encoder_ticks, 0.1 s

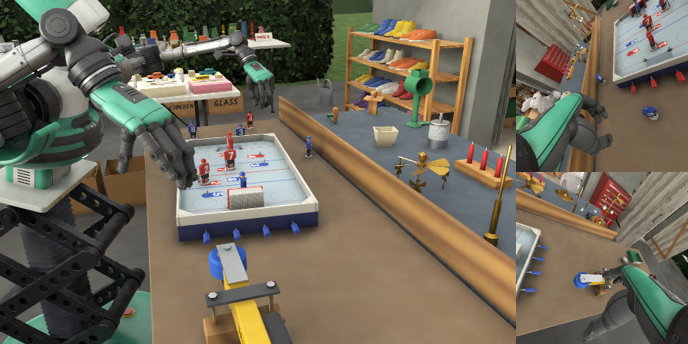R joints 122 93 -76 120 -99 89 -141, 457 -404 228, 0 0 -100, 97 -25 -1, 96, tips 15 -12 123, 21 106 124, 4 106 125, -13 107 122, -28 104 102. L joints 102 86 -78 91 113 -69 -46, 529 435 120, 6 4 -100, -68 73 -1, 28, tips 15 -25 124, 24 -69 126, 6 -68 125, -10 -41 66, -21 -39 60. Torso joints 149. Base. Camera 674 -965 468, -10 91 -39, 99 10 -3
3431,3111,1186,3415,922,3065,444,96,15,-12,123,21,106,124,4,106,125,-13,107,122,-28,104,102,3205,3025,1166,3079,3333,1259,1522,28,15,-25,124,24,-69,126,6,-68,125,-10,-41,66,-21,-39,60,149,0,0,2048

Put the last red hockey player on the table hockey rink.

3431,3111,1186,3415,922,3065,444,96,15,-12,123,21,106,124,4,106,125,-13,107,122,-28,104,102,3185,3040,1177,2978,3390,1183,1395,29,15,-25,124,24,-69,126,6,-68,125,-10,-41,66,-21,-39,60,149,0,0,2048
